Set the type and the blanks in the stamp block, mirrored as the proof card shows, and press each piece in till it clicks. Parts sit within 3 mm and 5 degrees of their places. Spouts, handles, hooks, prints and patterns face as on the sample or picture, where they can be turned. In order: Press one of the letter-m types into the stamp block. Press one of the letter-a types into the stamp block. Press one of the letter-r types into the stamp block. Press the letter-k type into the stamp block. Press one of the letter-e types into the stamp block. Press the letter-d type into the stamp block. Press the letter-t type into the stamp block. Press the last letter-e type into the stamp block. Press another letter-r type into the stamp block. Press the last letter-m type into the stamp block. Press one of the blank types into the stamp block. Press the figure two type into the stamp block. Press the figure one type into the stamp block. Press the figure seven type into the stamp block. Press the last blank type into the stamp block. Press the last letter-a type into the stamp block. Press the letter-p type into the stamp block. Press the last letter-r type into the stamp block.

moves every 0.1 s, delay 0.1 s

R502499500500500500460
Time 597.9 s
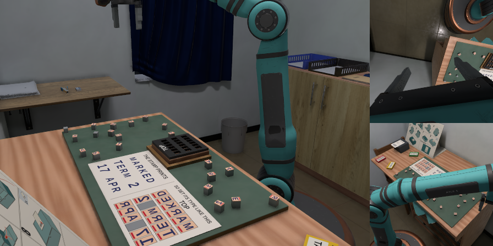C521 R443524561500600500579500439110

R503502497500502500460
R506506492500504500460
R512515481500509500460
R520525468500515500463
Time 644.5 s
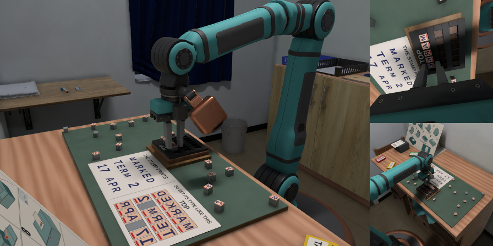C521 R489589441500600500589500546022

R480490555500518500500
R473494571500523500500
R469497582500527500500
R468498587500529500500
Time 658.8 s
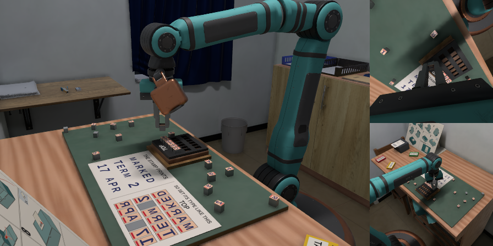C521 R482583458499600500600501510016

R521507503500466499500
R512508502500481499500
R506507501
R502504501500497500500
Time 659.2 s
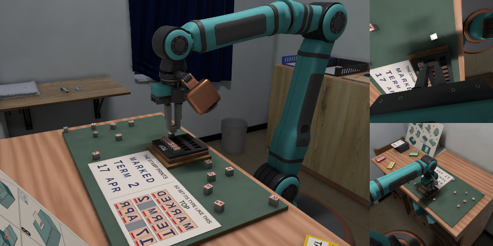C521 R488585459500600500589500545016

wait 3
R501499500
R501500500
R501504500
R501508501
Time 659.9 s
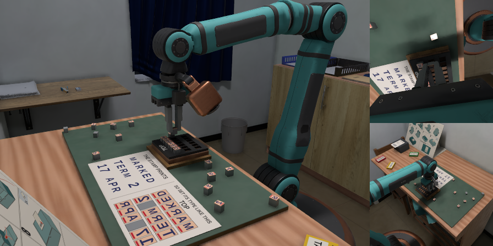C521 R489586459500600500589500546016

R501511501
R501511501
R501512500
R501514500
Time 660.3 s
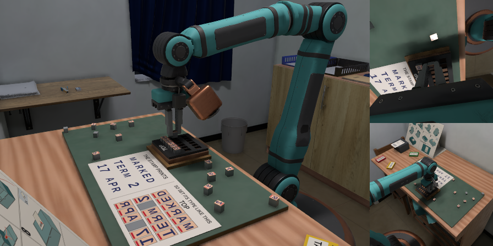C521 R489589459500600500589500546016

R501514500
R500513501
R500513500
R500512500
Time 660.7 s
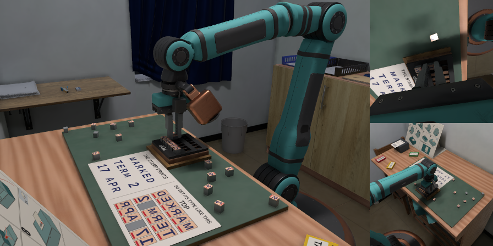C521 R489591459500600500589500546016

R500506500
R500500500
R500498500
hold
hold
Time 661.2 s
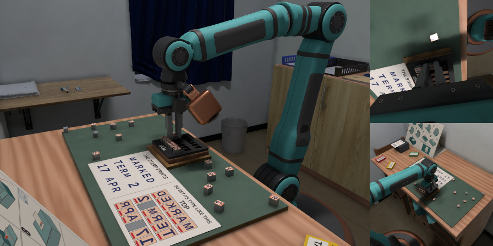C521 R489591459500600500589500546016

hold
R501499501500500500510
R501498501500500500506
R501493501
R500488501
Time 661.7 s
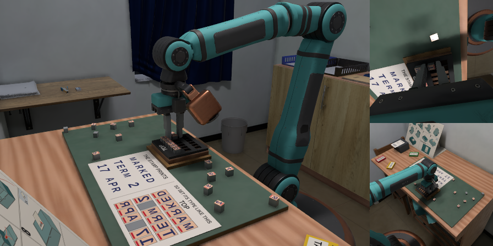C521 R489591459500600500589500546022

R494484505500503501500
R486484511500507501510
R469487522500515500500
R453491533500523500500
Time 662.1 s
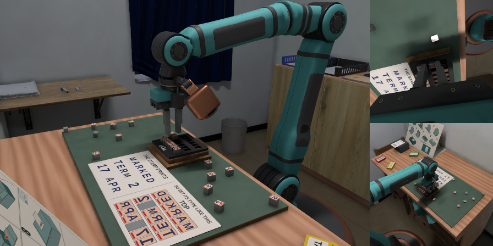C521 R487587460500600500590500544026

R439495543500530500500
R430497550500535500500
R426498554500538501500
R424499555500538501500
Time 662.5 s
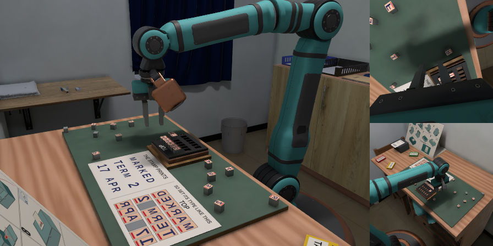C521 R471585471500600500598500518032

R426501553501537501500
R432502549501534501500
R446505539501527501500
R461507529501519501500
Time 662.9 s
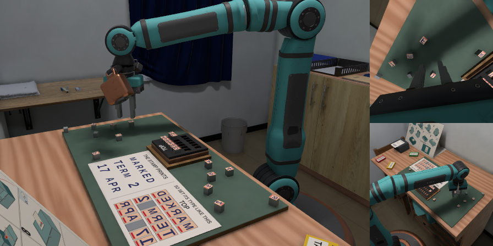C521 R446586489501600499597499474032

R478511517501511501500
R490512508
R497511503
hold
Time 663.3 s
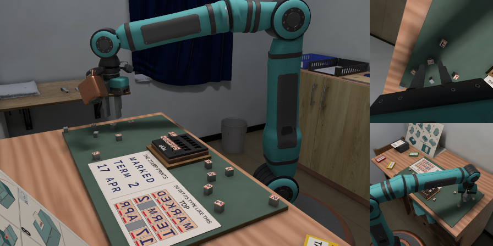C521 R438588494500600500593500462032

hold
hold
hold
R502505500
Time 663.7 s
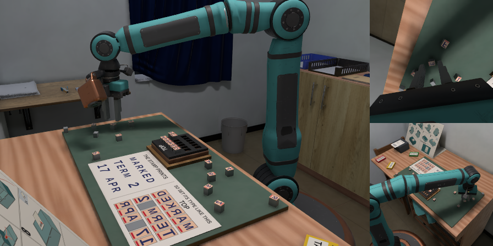C521 R438590494500600500592500462032

R502512500
R502516500
R502516500
hold
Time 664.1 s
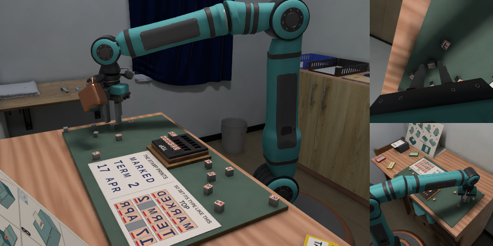C521 R438594494500600500592500462032

hold
R501501500
hold
R501499500499500500469
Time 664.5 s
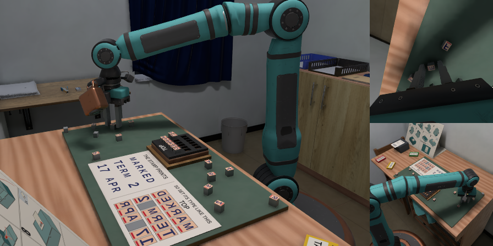C521 R438596494500600500592500462032

hold
hold
R501499500500500500500
hold
hold
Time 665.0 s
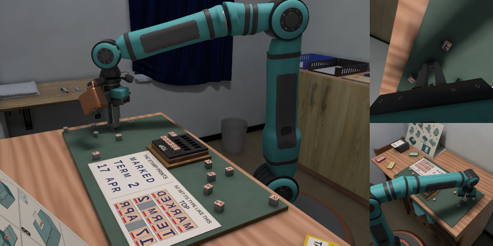C521 R438596494500600500592500462016

hold
R502491500
R502482500500501500500
R506471497500506500500
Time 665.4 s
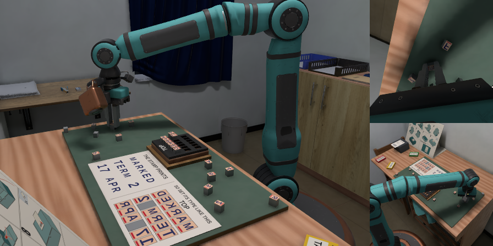C521 R438595494500600500592500462016

R512464493500513500500
R524466484500527500500
R535471476500541500500
R544481468500553500500
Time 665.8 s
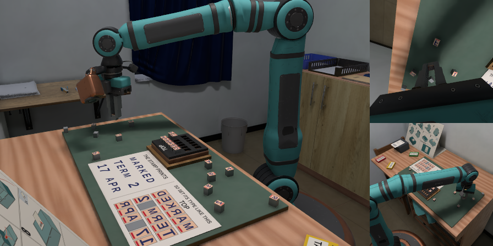C521 R443585490500600500581500442016

R550489464500559500500
R552496462500562500500
R554498462500564500500
R554499462500564500500
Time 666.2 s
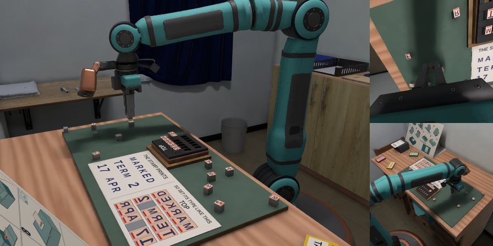C521 R456582480500600500538500408016

R554499462499565500500
R553499462499564500500
R552499463499563500500
R551499464500562500500
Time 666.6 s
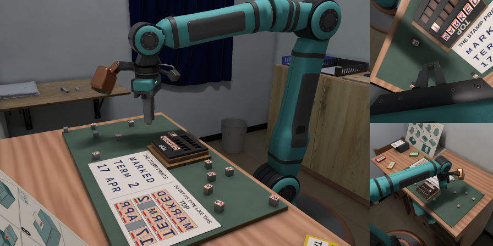C521 R472583469500600500471500404016

R549500465500560500500
R543502469500552500500
R534506476499541499500
R522508485499527499500
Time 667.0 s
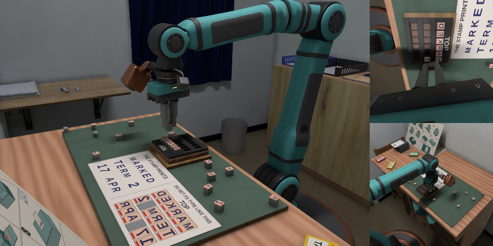C521 R487583458499600500421500439016

R512507492
R505505497
R502503499
hold
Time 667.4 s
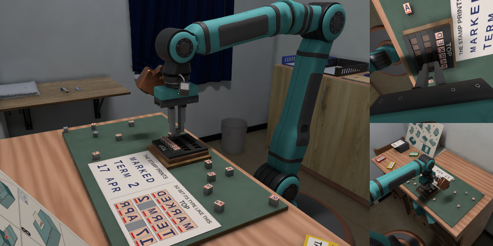C521 R491585455500600500411500454016

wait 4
R500499501
hold
hold
R500503501
R500508502
R501511502
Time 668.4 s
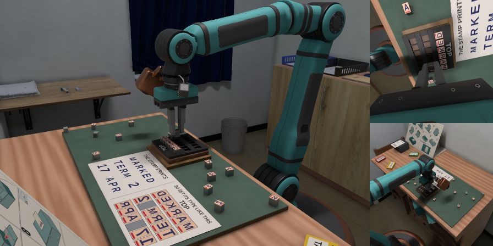C521 R491586455500600500411500454016

R501511501
R501512501
R501513500
R501514501
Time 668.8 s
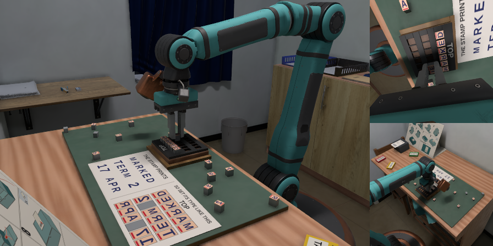C521 R491590455500600499411500454016

R500513501
R501512501
hold
R500505501
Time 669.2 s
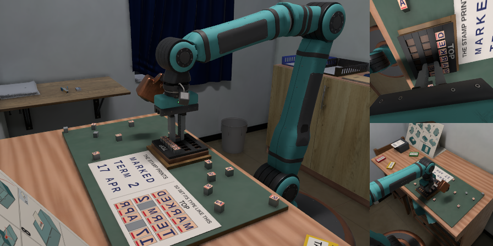C521 R491591455500600499411499454016

R500500501
R500498501
hold
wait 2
R501499501500500501510
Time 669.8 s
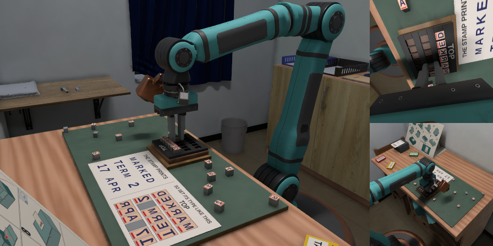C521 R491591455500600500411500454016

R501498501500500500506
R501493501
R500488502500500500500
R499484509500499500500
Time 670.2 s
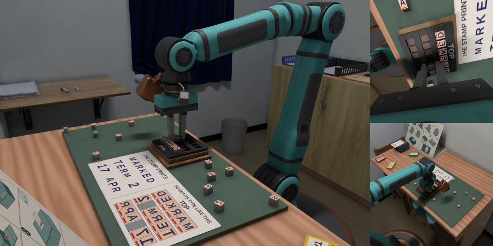C521 R491590455500600500411500454022

R497484519500497500510
R493487537500494500500
R490492550500492500500
R490499551500492500500
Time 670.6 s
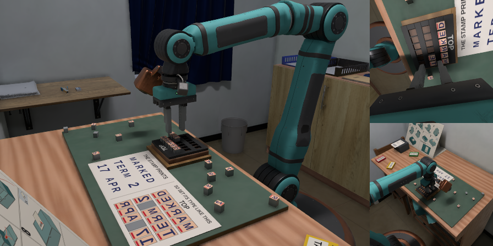C521 R489586461500600500413500451032

R492506543500494501500
R495512527501496501500
R498514514
R499511506
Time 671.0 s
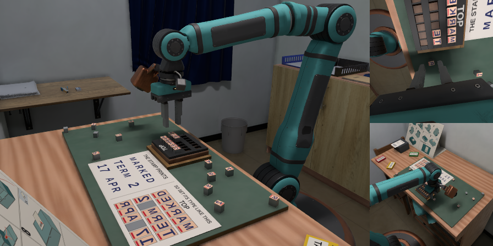C521 R487588474500600500417500445032

R500506502
hold
hold
hold
R501506500
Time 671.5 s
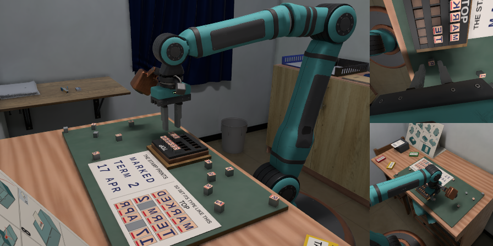C521 R486590475500600500417500445032

R501513500
R501517500
R501516500
hold
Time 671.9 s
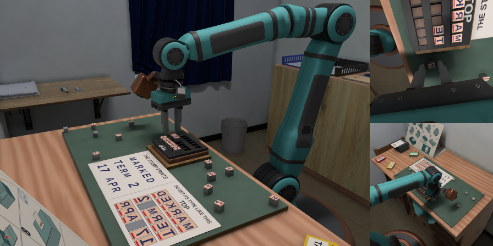C521 R486594474500600500417500445032

R501505501
hold
hold
R501499501500500500469
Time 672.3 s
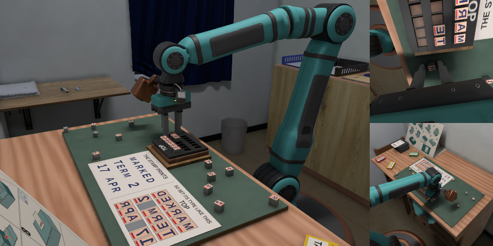C521 R486596474500600500417500445032

hold
R501499500
hold
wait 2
R500491501
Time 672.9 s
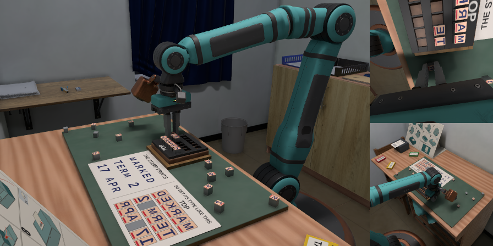C521 R487596474500600500417500445016

R501483500
R502472495500501500500
R505466488500502500500
R508466473500504500500
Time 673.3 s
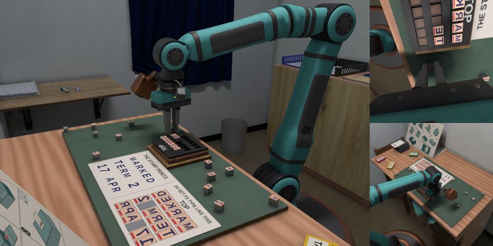C521 R487592474500600500417500445016

R512472461499505500500
R514483451499506500500
R515493448499506500500
R513501456499505499500
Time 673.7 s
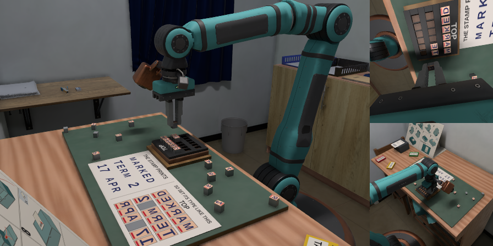C521 R489583464499600500414500449016

R510505467499504499500
R506507481
R503507491
hold
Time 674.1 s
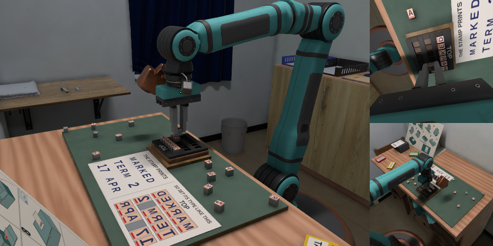C521 R492585452500600500412500453016

hold
hold
hold
R501504501
R501508500
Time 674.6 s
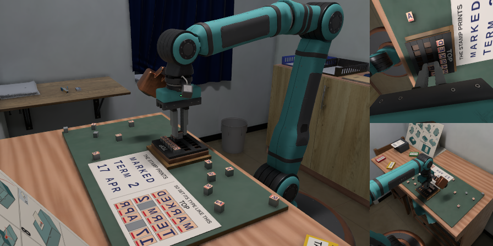C521 R493586451500600500412500453016

R501511500
R500511500
R500512501
R500514501
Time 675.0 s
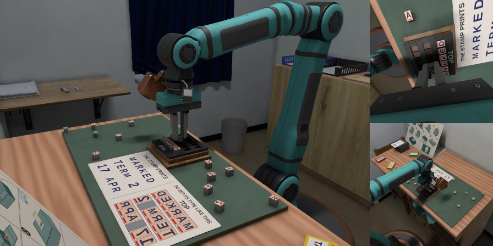C521 R493589451500600500412500453016

R501514501
R501513501
R501513501
R501512501
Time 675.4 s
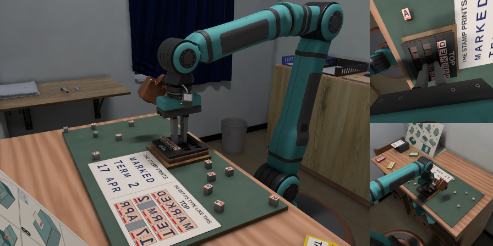C521 R493591451500600499412500453016

R501506501
R501500501
R501498501
hold
hold
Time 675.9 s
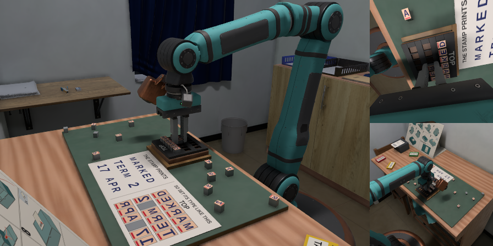C521 R493591451500600500412500453016

hold
R501499501500500501510
R501498500500500500506
R501493500
R501488499500500500500
R502484494500499500500
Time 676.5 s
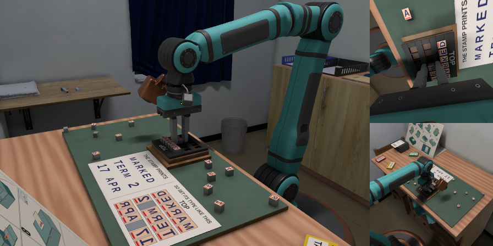C521 R493591451500600500412500453022

R505484486500498500510
R510487469500495500500
R516491453500492500500
R521495439500490500500
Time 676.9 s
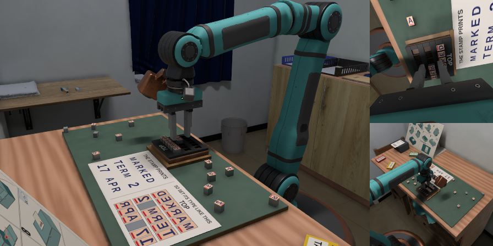C521 R494586448500600500412500452032

R524497430500488500500
R525499425500488500500
R526499424499487500500
R525501426499488500500
